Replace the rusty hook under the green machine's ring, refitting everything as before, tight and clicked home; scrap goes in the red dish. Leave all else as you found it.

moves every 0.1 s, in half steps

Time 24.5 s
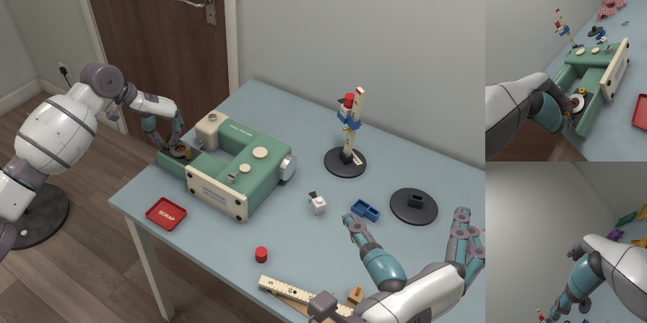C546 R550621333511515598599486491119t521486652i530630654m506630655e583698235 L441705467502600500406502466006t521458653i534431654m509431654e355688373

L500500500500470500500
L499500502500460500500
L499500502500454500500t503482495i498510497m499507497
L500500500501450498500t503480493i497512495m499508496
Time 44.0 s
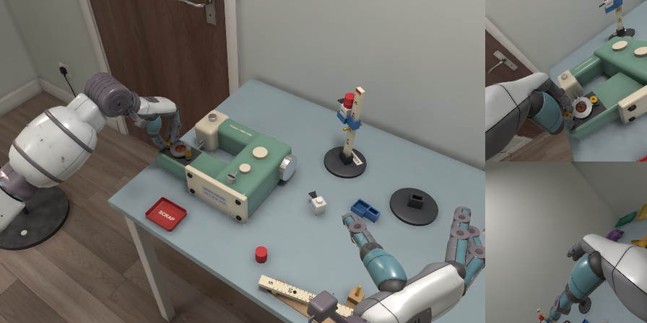C546 R551621333511515598599486491119t521486652i530630654m506630655e583698235 L441705467502600502437503422010t522461654i534431655m509430655e347689371

Lt502478493i498507497m499507496
Lt503472491i497510496m499511495
Lt502474491i498511496
hold
Li498511496
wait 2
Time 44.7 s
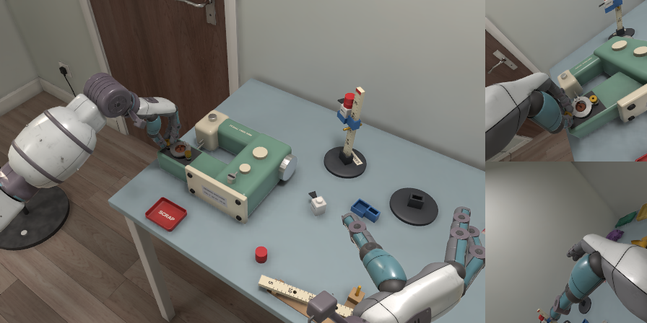C546 R550621333511515598599486491119t521486652i530630654m506630655e583698235 L441705467502600502437503422005t522457653i534431654m509431654e347689370

L502500501500486500500
L502500501499472502500
L502500501499460502500
L502500501500452500500e508496503
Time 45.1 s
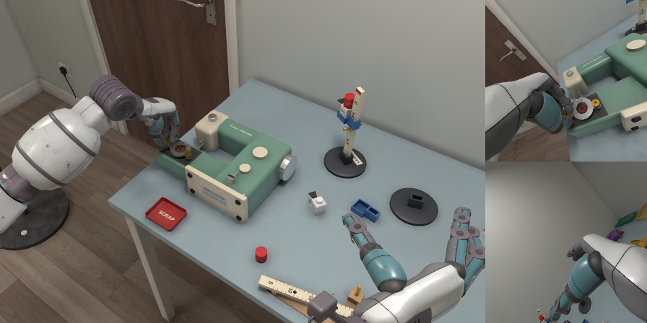C546 R550621333511515598599486491119t521486652i530630654m506630655e583698235 L441705467501600502455502411005t519457653i534432654m509431654e348689371

L500500503500448500500
L500498503500450500500t506475491
L500498503502460501500
L500496503502470501500
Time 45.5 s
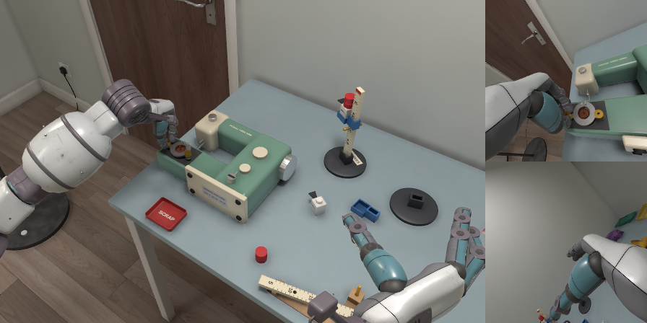C546 R551621333511515598599486491119t521486652i530630654m506630655e583697235 L441705467501600502485502401005t517457653i534433654m509430655e351689372

L500494503t509475491m499512494
L499492502500494500500
hold
Lt510475491
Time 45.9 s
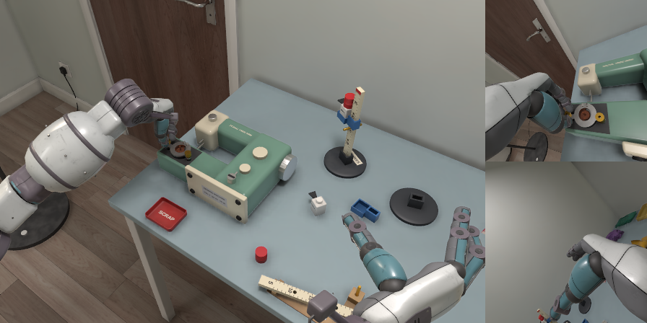C546 R550621333511515598599486491119t521486652i530630654m506630655e583697235 L441704467501600502489502401005t522456653i535430655m509431654e352689372

hold
Lt504477491i496513494
L502498501t501480493i496513495m499508496
L506488499t499488496i497510496m499504498
